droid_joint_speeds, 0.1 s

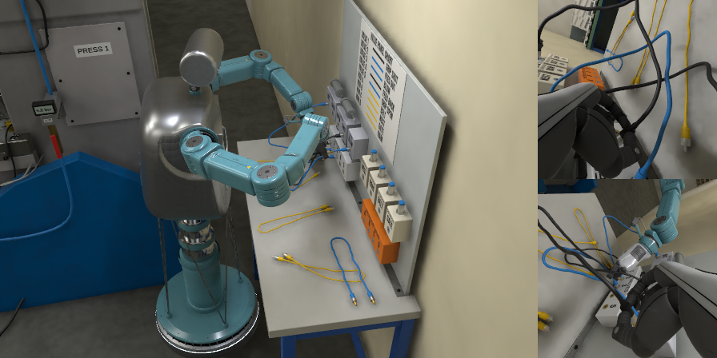R joints 110 57 -93 116 103 -52 -40, 476 -150 244, 40 0 -92, 0 100 0, 2, tips 18 34 106, 20 58 108, 7 46 62. L joints 94 35 -100 103 80 -36 -31, 508 35 102, 42 -3 -91, 7 100 0, 1, tips 17 -35 106, 19 -57 108, 7 -45 63. Torso joints 318. Base. Camera 105 -1544 1245, 10 79 -61, 99 -14 -2

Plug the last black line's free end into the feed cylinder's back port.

[0.01, 0.00, 0.01, -0.01, 0.02, -0.01, -0.01, 1.00, 0.000, 0.000, 0.000, 0.000, 0.000, 0.000, 0.000, 0.000, 0.000, -0.11, -0.26, -0.02, -0.59, 0.37, 0.13, -0.53, 1.00, 0.000, 0.000, 0.000, 0.000, 0.000, 0.000, 0.000, 0.000, 0.000, -0.005, 0.000, 0.000, 0.00]
